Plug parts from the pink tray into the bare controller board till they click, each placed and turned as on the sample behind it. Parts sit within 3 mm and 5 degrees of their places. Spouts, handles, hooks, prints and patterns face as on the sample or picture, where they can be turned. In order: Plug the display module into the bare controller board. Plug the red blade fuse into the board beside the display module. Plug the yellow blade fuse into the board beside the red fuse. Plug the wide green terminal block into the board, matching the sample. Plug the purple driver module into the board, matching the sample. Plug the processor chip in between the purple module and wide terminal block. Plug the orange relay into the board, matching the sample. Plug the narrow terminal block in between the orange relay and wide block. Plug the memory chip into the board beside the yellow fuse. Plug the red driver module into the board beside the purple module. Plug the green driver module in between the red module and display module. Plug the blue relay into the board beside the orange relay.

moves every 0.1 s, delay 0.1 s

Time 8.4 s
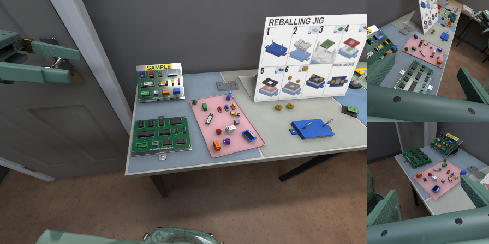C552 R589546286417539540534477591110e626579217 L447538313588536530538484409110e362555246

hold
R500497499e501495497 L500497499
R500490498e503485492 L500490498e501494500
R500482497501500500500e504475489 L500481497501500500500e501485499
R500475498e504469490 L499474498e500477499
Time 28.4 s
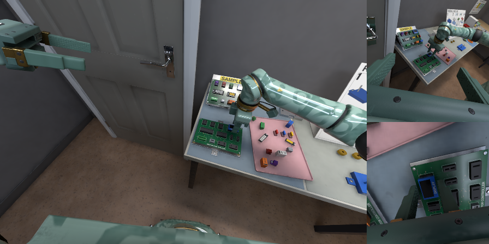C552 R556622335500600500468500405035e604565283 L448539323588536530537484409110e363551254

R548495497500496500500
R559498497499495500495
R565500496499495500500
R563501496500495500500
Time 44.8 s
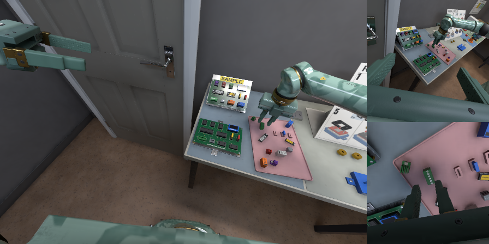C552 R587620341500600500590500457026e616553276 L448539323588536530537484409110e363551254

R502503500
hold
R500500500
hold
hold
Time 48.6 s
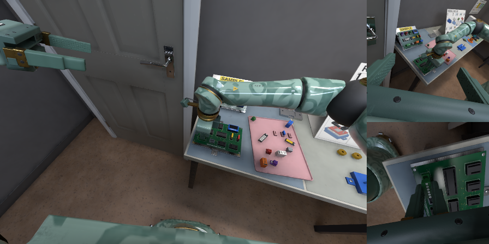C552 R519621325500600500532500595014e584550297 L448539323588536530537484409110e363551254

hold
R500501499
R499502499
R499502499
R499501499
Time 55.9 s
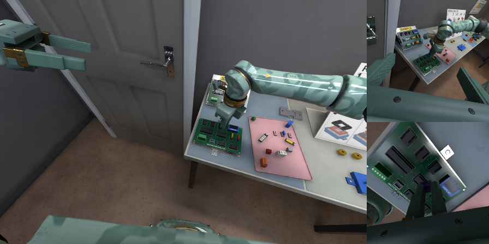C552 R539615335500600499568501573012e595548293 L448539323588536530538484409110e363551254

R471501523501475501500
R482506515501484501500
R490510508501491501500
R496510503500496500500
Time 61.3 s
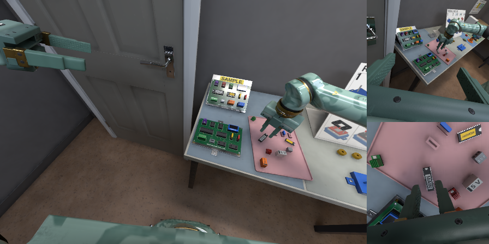C552 R585621327499600500563500422027e622555267 L448539323588536530537484409110e363551254

hold
hold
hold
R499505499
R499512499500501500500
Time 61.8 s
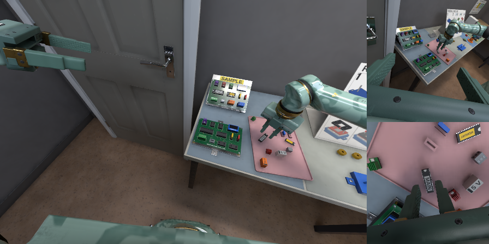C552 R585622327500600500562500421027e623555266 L448539323588536530537484409110e363551254

R499515499
R499514500
R500510500
R500505499
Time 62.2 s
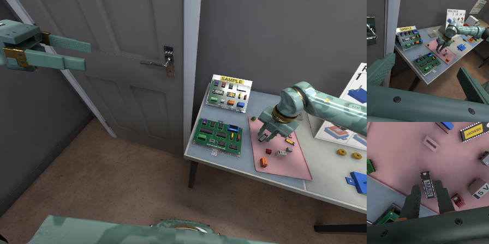C552 R585628327500600500561500421027e622558267 L448539323588536530537484409110e363551254

hold
R500499499500500500473
R500499500
hold
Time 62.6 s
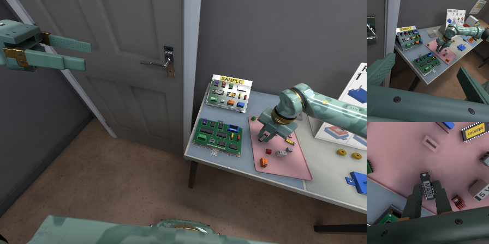C552 R585628327500600500561500421015e622559267 L448539323588536530537484409110e363551254

hold
R500499500
R500494500
R499488499500499500500
R494482500500494500500
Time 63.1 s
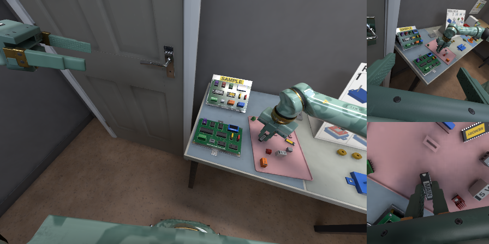C552 R585628327500600500561500421015e622558267 L448539323588536530537484409110e363551254

R488478501500487500500
R479478503499477500500
R470482503499469500500
R460489504500459500500
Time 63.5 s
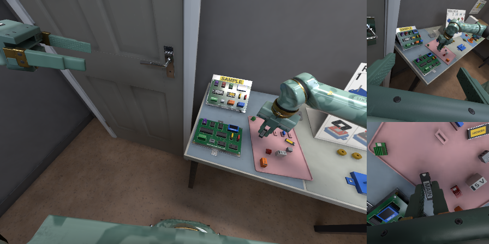C552 R580619327500600500575500434015e621554269 L448539323588536530537484409110e363551254

R454496505500452500500
R450499506500448500500
R449499506500447501500
R449499506500447501500
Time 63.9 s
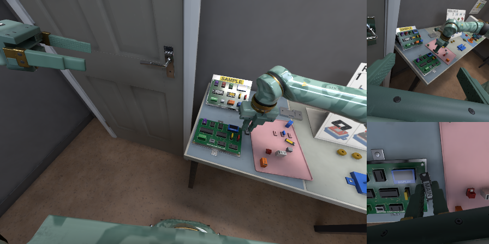C552 R561617330501600500600499495015e611552281 L448539323588536530537484409110e363551254

R449500506500446501500
R451500505500449501500
R455499505501454501500
R464500504501461500500
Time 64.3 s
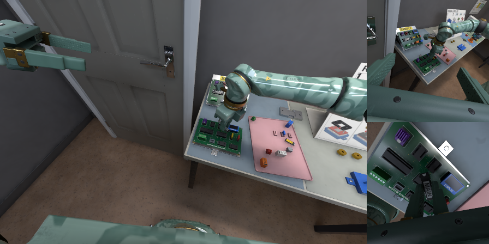C552 R539617333500600499574500567015e596549292 L448539323588536530537484409110e363551254

R472501503500470500500
R482505502500481501500
R489508501500489501500
R496509500500495500500
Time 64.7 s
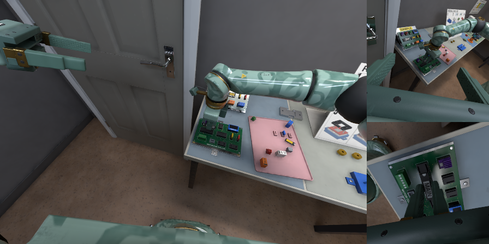C552 R526618335500600500535500594015e585548297 L448539323588536530537484409110e363551254

R499507499
hold
R500501500
hold
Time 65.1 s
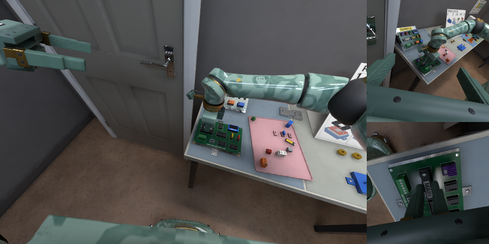C552 R525621335500600500533500594015e584549297 L448539323588536530537484409110e363551254

hold
R500501499
R500503499
hold
R501501500
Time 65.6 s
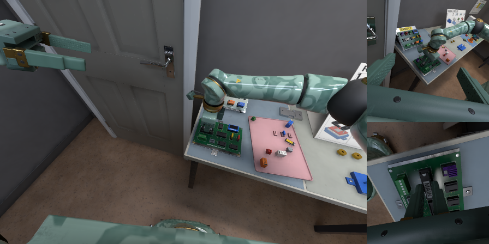C552 R525621335500600500533500594015e584550297 L448539323588536530537484409110e363551254

R501502500
R500502499
R500501499
R500501500
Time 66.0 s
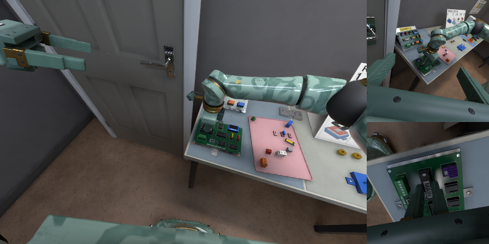C552 R525622335500600500533500594015e584550297 L448539323588536530537484409110e363551254

hold
hold
R500504500500499500500
R500507499
R500510499
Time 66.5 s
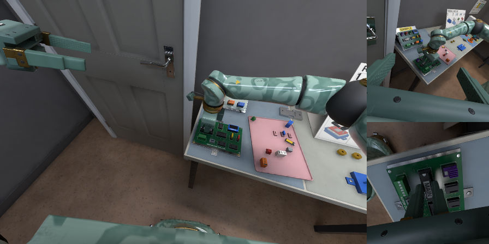C552 R525623335500600500532500595015e584550297 L448539323588536530537484409110e363551254

R500513499
R500514499
R500514500
hold
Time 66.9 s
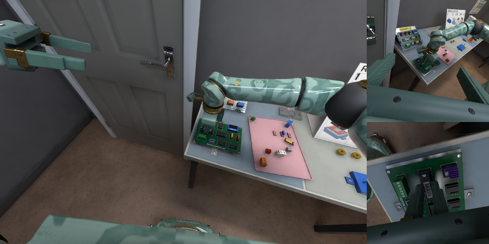C552 R525624335500600501532499595015e584551298 L448539324588536530537484409110e363552254

R500513500
R500509500
R500504499
R500502500
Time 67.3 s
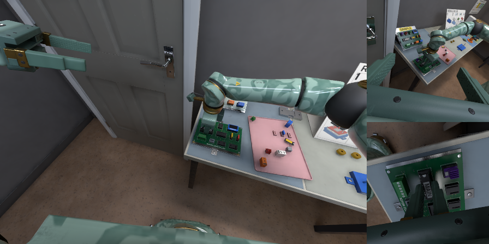C552 R525624335499600501532500595015e584551297 L448539324588536530537484409110e363552254

R500500500
R500499500
hold
R500499500500500500500
